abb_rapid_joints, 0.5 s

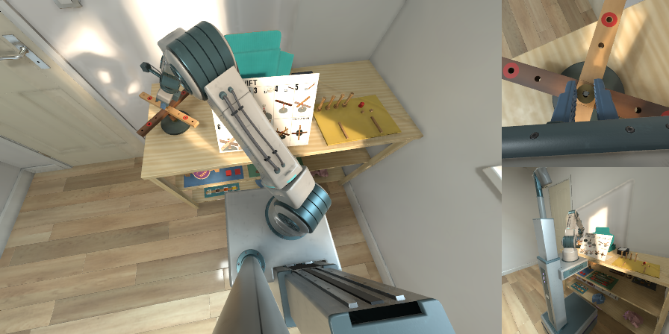R joints -42 45 -13 83 54 36 103, 590 454 130, 17 53 -83, 95 -30 0, 21. Torso joints 498. Base. Head -7 65. Camera -17 143 687, 41 -5 -91, -12 -99 0
MoveAbsJ [-42.3,44.8,-12.8,82.7,53.8,36.3,102.7], vmax, fine, tool0;
g_MoveTo 21.0;
Set_torso [498.1];
Set_base [0.0,0.0,0.0];
Set_head [-7.0,65.3];

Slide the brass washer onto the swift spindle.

MoveAbsJ [-42.1,45.2,-12.3,82.9,54.3,35.7,102.0], vmax, fine, tool0;
g_MoveTo 0.1;
